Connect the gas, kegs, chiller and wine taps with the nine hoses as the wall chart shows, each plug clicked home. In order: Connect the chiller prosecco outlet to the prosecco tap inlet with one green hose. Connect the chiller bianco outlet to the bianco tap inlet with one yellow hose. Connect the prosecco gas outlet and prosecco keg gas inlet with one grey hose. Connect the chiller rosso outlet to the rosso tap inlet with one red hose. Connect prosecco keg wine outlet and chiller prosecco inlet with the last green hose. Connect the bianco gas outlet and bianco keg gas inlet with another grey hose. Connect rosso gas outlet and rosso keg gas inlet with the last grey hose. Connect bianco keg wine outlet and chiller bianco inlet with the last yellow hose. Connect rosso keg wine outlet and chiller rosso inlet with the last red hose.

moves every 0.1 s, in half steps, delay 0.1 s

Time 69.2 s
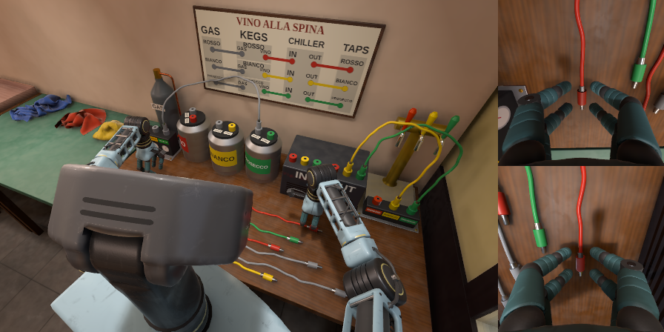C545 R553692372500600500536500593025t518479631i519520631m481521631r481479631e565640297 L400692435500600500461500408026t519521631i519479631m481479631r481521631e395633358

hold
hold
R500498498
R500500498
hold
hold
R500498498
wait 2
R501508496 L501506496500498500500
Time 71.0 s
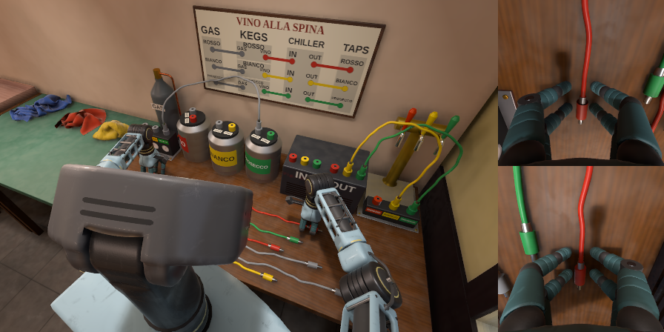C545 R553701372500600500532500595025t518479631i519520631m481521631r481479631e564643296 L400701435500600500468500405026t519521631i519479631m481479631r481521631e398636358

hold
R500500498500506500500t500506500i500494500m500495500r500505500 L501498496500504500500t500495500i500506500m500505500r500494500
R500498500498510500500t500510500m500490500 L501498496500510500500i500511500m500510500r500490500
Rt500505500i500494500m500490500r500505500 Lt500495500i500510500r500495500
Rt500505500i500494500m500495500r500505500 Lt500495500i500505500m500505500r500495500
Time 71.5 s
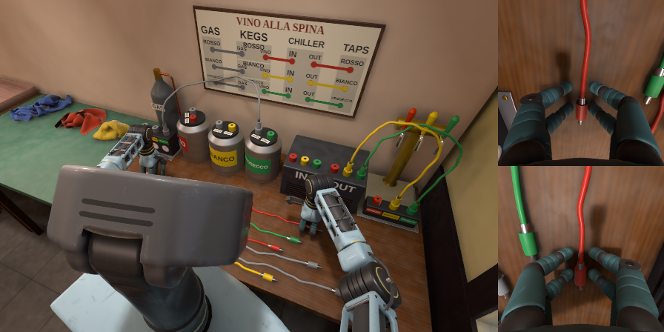C545 R553701372500600500535500594015t518486631i519516631m481516631r481483631e563642296 L400701435500600500465500406015t519516631i519485631m481484631r481515631e398636358

R501500496500502500500t500501500i500497500m500499500r500501500 Lt500495500i500503500m500499500r500500499
R501498496t500510496i500486494m500487494r500515494 Lt500496498i500507497m500508497r500491497
R501494496t500517491i500476486m500474486r500527486 L499494496t500488494i500520490m500522490r500478490
R502488498t500520489i500472483m500469482r500532482 L501486496t500481489i500531481m500534480r500466481
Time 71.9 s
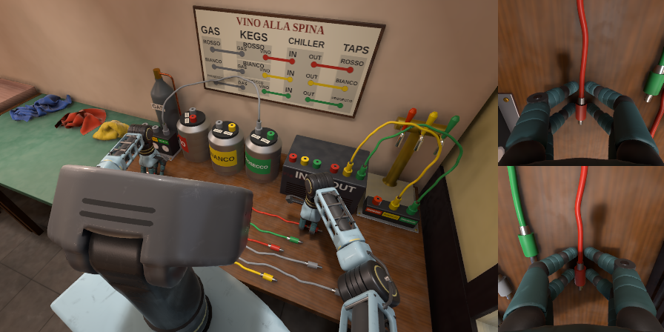C545 R553701372500600499536500593005t518490630i519510630m481513631r481485631e563643296 L400701435500600500464500407005t519512630i519490630m481486631r481515631e398636358

R500468498t500515493i500479489m500476488r500525488 L501468496t500483491i500527484m500531483r500469483
R501450496t500517492i500476487m500473486r500527486 L501450496t500481490i500528482m500532481r500467481
R501438496i500476486m500473485e516474504 L501436496
R501436496e513474506 L501434496
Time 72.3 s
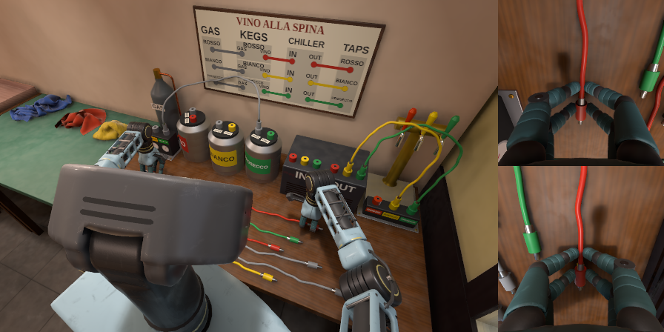C545 R553695373500600500536500593004t518490630i519510630m481512631r481486631e565641296 L400695435500600500464500407003t519511630i519492630m481487631r481513631e396634358

R501454496 L501452496
hold
Rt500516492i500476487 Lr500468481
Rm500474486
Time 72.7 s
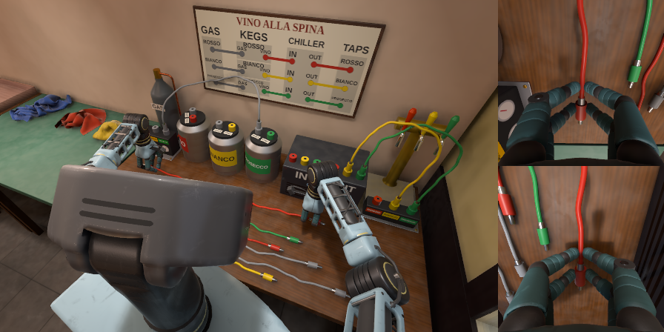C545 R553688372500600500536500593004t518490630i519510630m481512631r481486631e566638297 L400688435500600500464500407003t519511630i519492630m481487631r481513631e394632358

R500498498
Ri500477487
R505494495504500503500t500521488i500470480m500467479r500533480 L507494495498500498500t500479489i500531479m500535478r500465478
R511490492507502507500t500522488i500468479m500465478r500535479 L516486490497498492500t500478488i500532478m500536477r500464477
R526480486514506516500t500522487m500465477r500535478 L537470483497494481500m500536476
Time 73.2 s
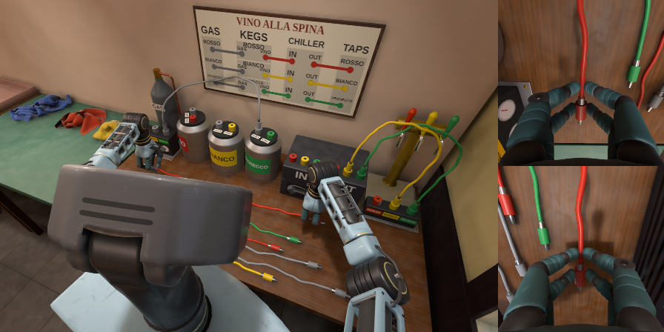C545 R553688372499600501537500593004t518490630i519510630m481512631r481486631e568639296 L401688435502600499464500407003t519511630i519492630m481487631r481513631e395632358

R542466478521512525500 L560450474494492469500
R557454468529516535500 L586430466492488456500
R573442460538520544500 L605416459490486446500
R581436457543522549500 L620406455487484439500e484498486
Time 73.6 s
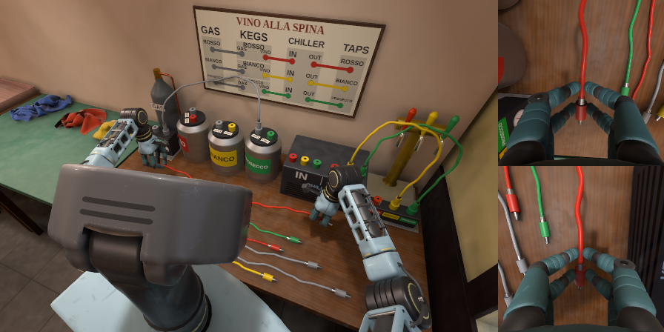C545 R561681369482597517545493589004t518490630i519510630m481512631r481486631e578643284 L414678430523597496471504405003t519511630i519492630m481487631r481513631e392631356

R585432456545522551500 L624404452485482437500e484504484
R581434457543524551500 L627404450485482435500
R575434460541526549500 L629408448485482437500
R568436463540530544500 L633412447487482439500
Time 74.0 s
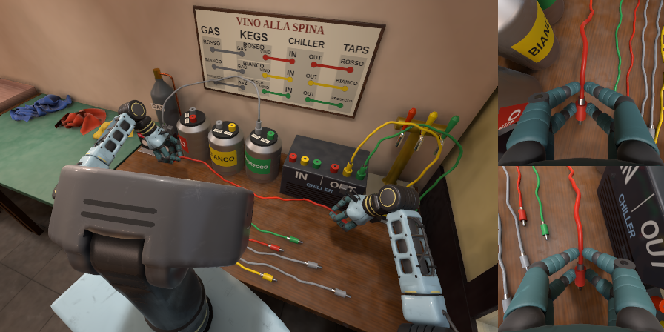C545 R574670362460580544560487579004t518490630i519510630m481512631r481486631e586649266 L436662423556583494482505402003t519511630i519492630m481487631r481513631e389632353

R559436468539534540500 L636418443486482443500
R553438471535536537500 L638422441487482448500
R544440474533538537500 L640426440487480450500
R542440478531540535500 L642426440487480450500
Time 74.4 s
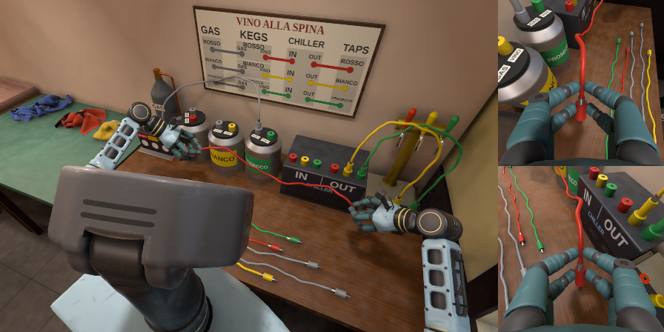C545 R583659358456559567577487562004t518490630i519510630m481512631r481486631e587653252 L459649414578563496494501400003t519511630i519492630m481487631r481513631e389640349

R539440479531540535500 L642428440487480450500
R539440479531540535500 L642428440487482450500
R537442479532540533500 L642430440489482452500
R535448481530538531500 L644436438491484454500
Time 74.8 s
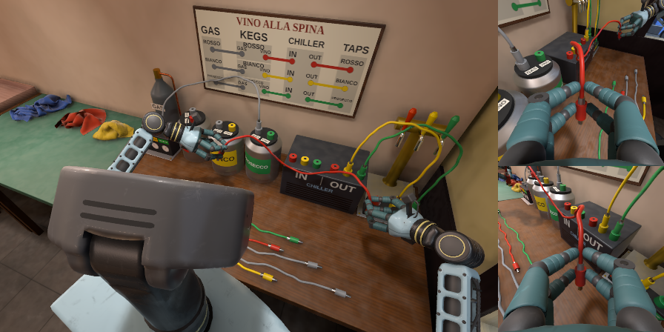C545 R590648356464538585591494541004t518490630i519510630m481512631r481486631e584658243 L484637405592540502504494400003t519511630i519492630m481487631r481513631e395650346

R535454483529536524500 L649446437494486459500
R533460485526532518500 L651456435499488465500
R530468486525528512500 L653468434504492470500
R528474488521524505500 L656476432510494475500
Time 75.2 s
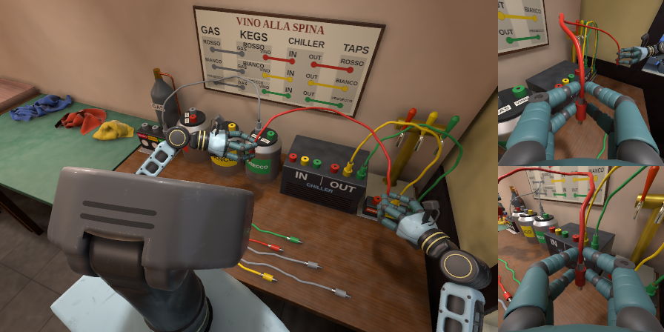C545 R596641353478520595598501522004t518490630i519510630m481512631r481486631e579662238 L509630395597521508510491401003t519511630i519492630m481487631r481513631e405657347

R528476488520522503500 L656482430511496477500
R527478492520522501500 L656484432513496480500
R529480496520522501500 L653484435513496482500
R529488510518520501500 L644488454513496484500
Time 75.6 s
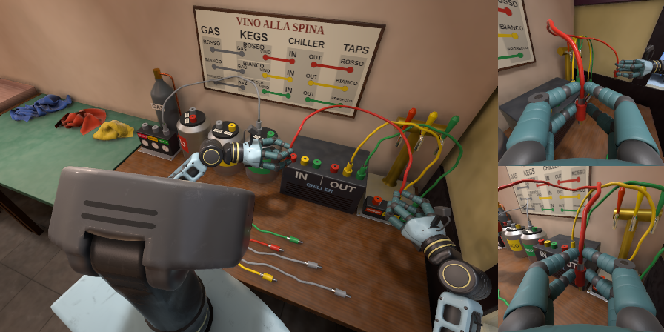C545 R601637352491509599600500509004t518490630i519510630m481512631r481486631e575665236 L535627384599509512512496401003t519511630i519492630m481487631r481513631e422662349

R532496529514518500500 L630494485510496487500
R538508558510516499500 L610504524507496491500
R542520587506512499500 L590512564
R541532605502510500500 L574518590503498496500
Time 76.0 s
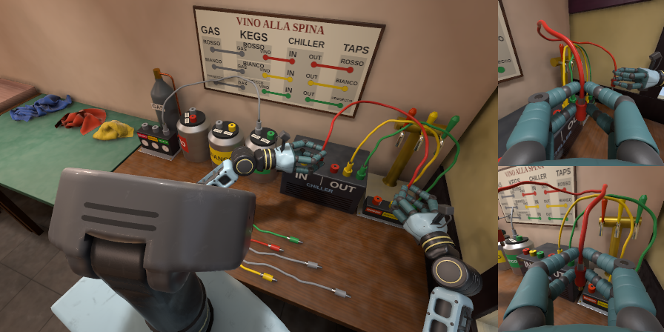C545 R608638360500502600600500500004t518490630i519510630m481512631r481486631e574667244 L555627386599503514514500401003t519511630i519492630m481487631r481513631e439662351

R541540609500508500500 L562522598
R534548600500508500500 L554526589500496498500
R524558584 L549528568
R512568567 L544530543
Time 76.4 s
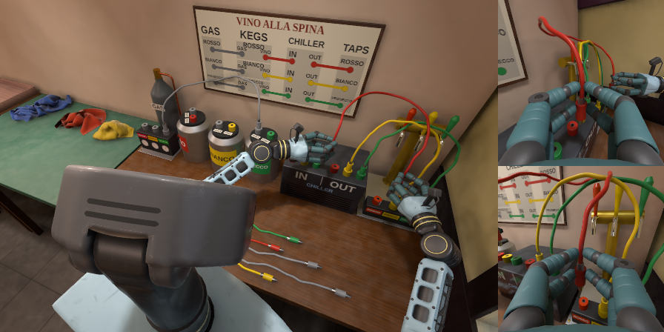C545 R615646378504501600600501496004t518490630i519510630m481512631r481486631e574664259 L565631401599501514514500401003t519511630i519492630m481487631r481513631e449656355

R507576552 L541532524
R502576541 L537532511
R501572535 L531528507
R498558528 L526522504
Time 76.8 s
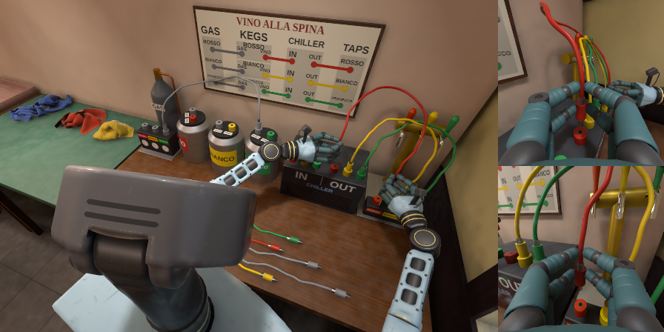C545 R616658386504501600600500496004t518490630i519510630m481512631r481486631e570664268 L572637405599501515515500401003t519511630i519492630m481487631r481513631e456654354

R497542520 L518516501
R496526512 L510508499
L504502499
hold
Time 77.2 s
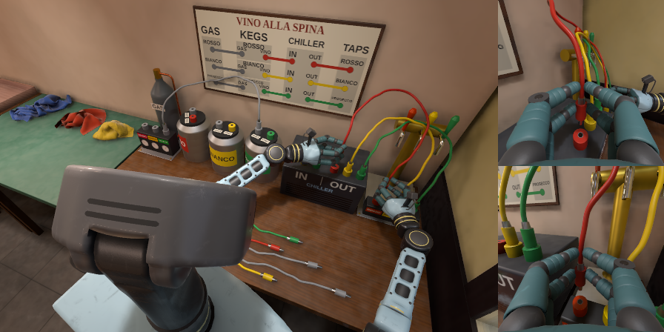C545 R616664389504501600600500496004t518490630i519510630m481512631r481486631e568663272 L575639405599501515515500401003t519511630i519492630m481487631r481513631e459653353

hold
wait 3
R496496497 L494498499
Ri500468478
hold
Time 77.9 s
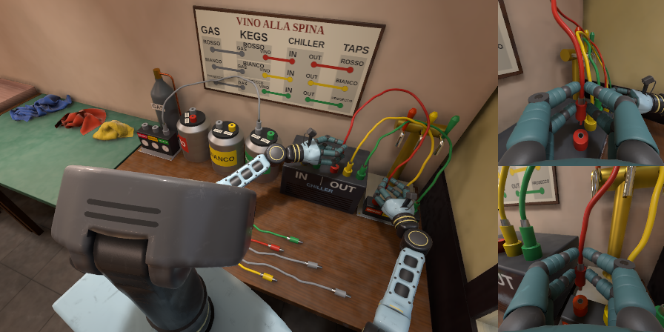C545 R616664389504502600600500496004t518490630i519510630m481512631r481486631e568663272 L575639406599502515515500401003t519511630i519492630m481487631r481513631e459653353

hold
L496498497
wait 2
R496502497500500498500 L496502497
R497510495 L494508497
R497518495499500496500 L494516497498500502500
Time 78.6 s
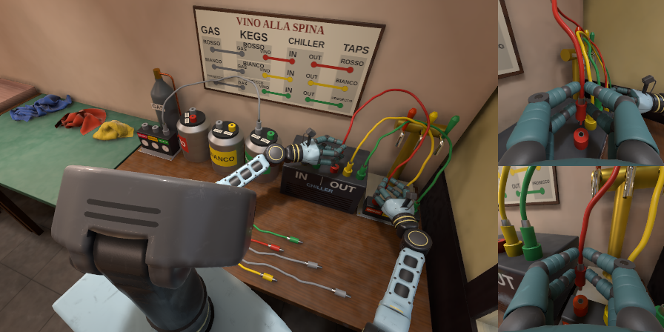C545 R616665389504502600600500496004t518490630i519510630m481512631r481486631e568663271 L575640406599502515515500401003t519511630i519492630m481487631r481513631e458653353

R497524493 L493520495
R497526495 L495524495
R497526495 L494526497
R498526498500502498500 L496526497
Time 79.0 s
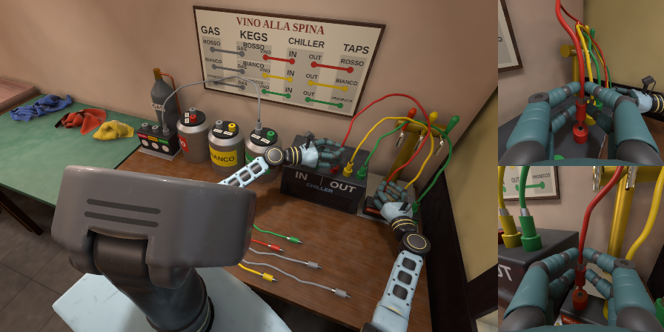C545 R616669388504502600600498496004t518490630i519510630m481512631r481486631e567664272 L574643405599502515515499401003t519511630i519492630m481487631r481513631e458655352

R498526500 L498526500
R500526502 L500526500
R502526502 L500526500
R504532503 L502532502
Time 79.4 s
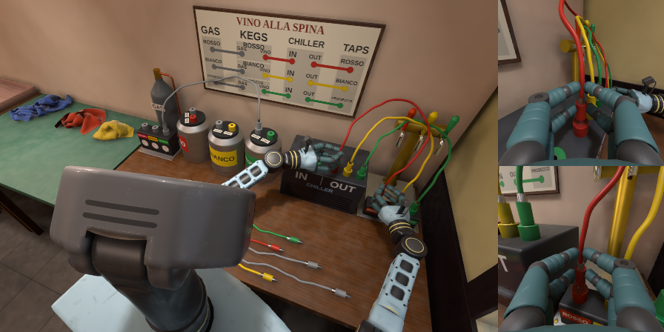C545 R616672388505501600600497495004t518490630i519510630m481512631r481486631e566663274 L574647405599502515515499401003t519511630i519492630m481487631r481513631e459656351

R503532505 L503536505
R503534505 L505534505
R505536505 L507536507
R505532507
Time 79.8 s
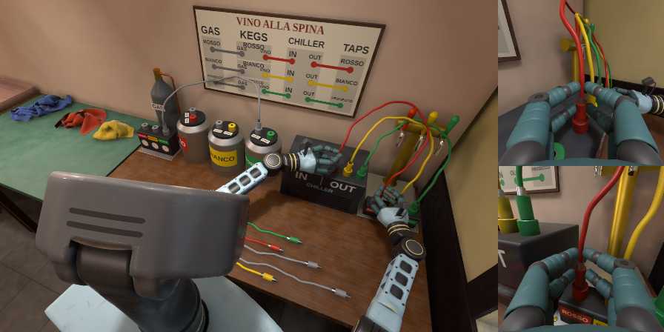C545 R616675388505501600600497495004t518490630i519510630m481512631r481486631e565662276 L574649405599500515515499401003t519511630i519492630m481487631r481513631e461656350

R505526507 L505528507
R503516505 L501516504
R502508502 L500506502
R500506500 L500504502
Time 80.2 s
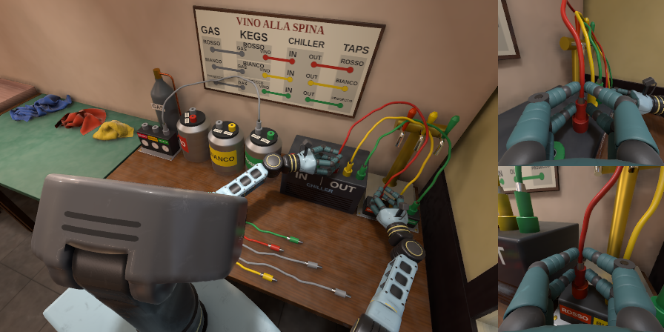C545 R616675388505501600600497495004t518490630i519510630m481512630r481486631e565662276 L574649405599501515515499401003t519511630i519492630m481487631r481513631e461656350

R500506500
hold
hold
hold
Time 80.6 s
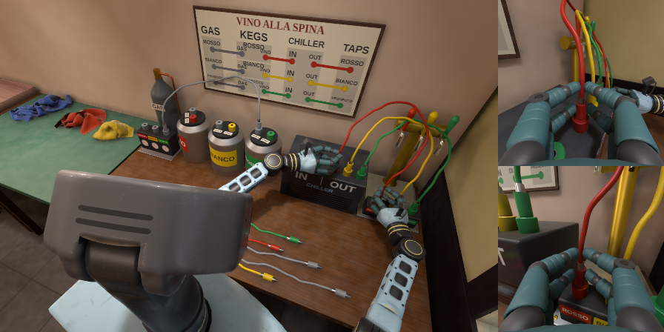C545 R616675388505502600600498495004t518490630i519510630m481512630r481486631e565663274 L574649405599502515515499401003t519511630i519492630m481487631r481513631e460656350

R500502500t500520489i500471481m500469480r500532480 L500502500t500481490i500529482m500533480r500467480
R500500500t500508495i500485492m500483491r500518491 L500498500t500491496i500514492m500518491r500481491
Rt500494500i500504500m500502499r500501499 Lt500504500i500495500m500499499r500500499
R500498498t500489501i500511501m500509500r500494500 L496498499t500509501i500488501m500492500r500507500
R498498486t500488502i500513502m500510501r500494501 L484498496t500511501i500486501m500491500r500507500
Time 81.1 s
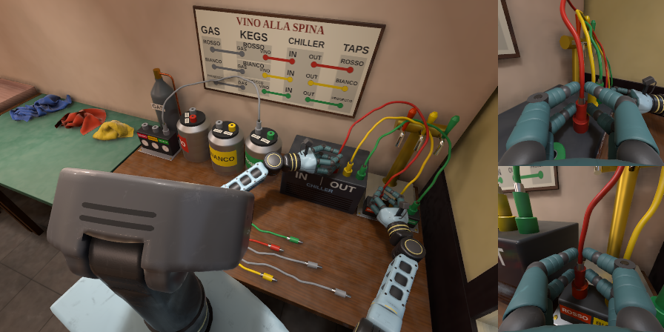C545 R616675388505502600600498495010t518486630i519512630m481514630r481483631e565663274 L574649405599502515515499401009t519514630i519489630m481485631r481516631e459656350

R496496469t500492501m500509501r500494500 L469496489t500508501m500492500r500507500
R489492440504500501500t500498501i500504501m500503501 L448488470501504496500t500503501i500495501m500497500r500503500
R480488416506498499500r500499500e488540419 L429482449501508492500
R470484403506496499500t500501500r500501500 L411476428501514490500t500499500i500501500r500499500e407540484
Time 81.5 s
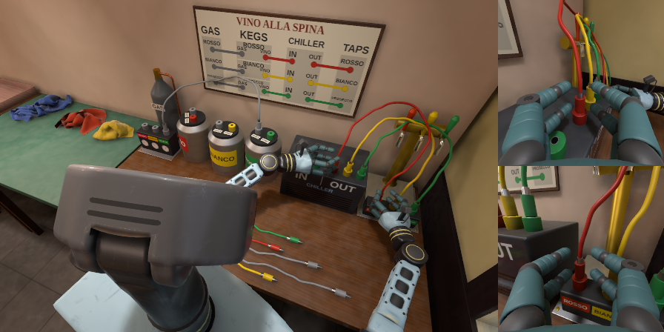C545 R615674380505501600600498495027t518479631i519521631m481521631r481478631e564668265 L567648402599501514514498401027t519522631i519478631m481479631r481522631e451661349

R460482403504492499500 L399476418503520492500i500501500e397536483
R449482422496484499500 L385482429506522501500
R440482443484474500500 L372490447510524512500
R432482468470464500500 L356500473513524524500
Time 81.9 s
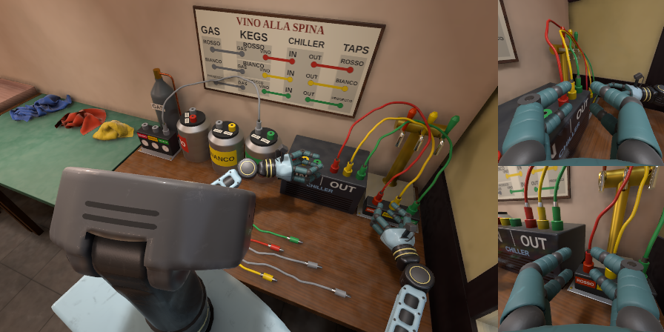C545 R608671366498503600600497502026t518479631i519521631m481521631r481479631e563672249 L549645390600501504504501400026t519521631i519479631m481479631r481521631e432665347

R428484483460458500500 L343506495515524533500
R426484493454456499500 L335510508515522537500
R428486495452454499500 L333512512517522539500
R428484495450454499500 L332512514517522539500
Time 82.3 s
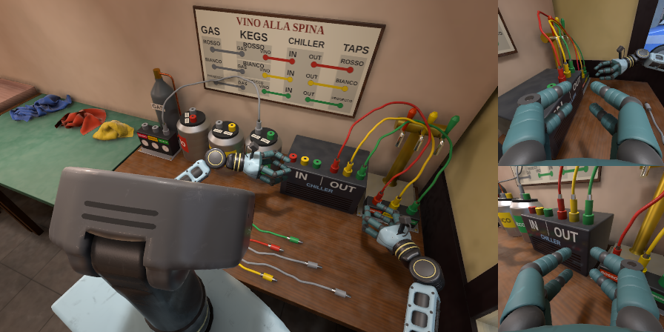C545 R595669365474526593596501526026t518479631i519521631m481521631r481479631e575666245 L522647390598520493491509401025t519521631i519479631m481479631r481521631e411659349

R430486496450454499500 L332510514516522541500
R430484496448454498500 L332510514516522541500
R430486498448454498500 L332510514516522541500
R430484498450454497500 L332512514516522541500
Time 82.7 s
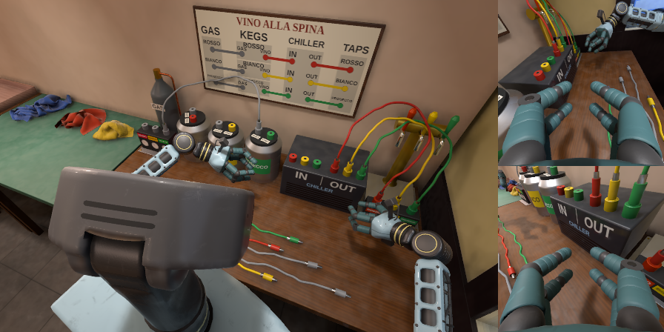C545 R582668364453551572586511549026t518479631i519521631m481521631r481479631e583658254 L494650393589543485476515404025t519521631i519479631m481479631r481521631e394647348

R430486498450456495500 L332514514516522541500
R428494497455458489500 L336522514516518545500
R426504497458458482500 L340530517515514547500
R424518497466460471500 L346546518513508550500
